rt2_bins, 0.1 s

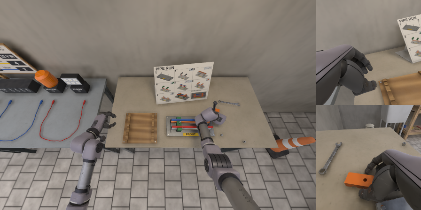R 567 -451 10, 51 -17 -85, -45 -89 -9, 26, tips 15 18 125, 23 75 126, 5 43 74, -11 40 66, -27 38 59. L 475 273 153, 34 -41 -84, -94 -15 -31, 26, tips 15 -26 124, 22 -67 125, 5 -68 125, -11 -40 66, -27 -37 60. Base. Head 0 63. Camera 223 0 853, 45 0 -89, 0 -100 0

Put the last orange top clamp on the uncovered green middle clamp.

0 128 128 128 128 128 128 198 128 130 128 128 126 128 128 128 128 128 128 128 128 128 128 128 128 128 128 128 128 185 128 128 128 128 128 128 128 128 128 128 128 128 128 128 128 128 128 128 128 128
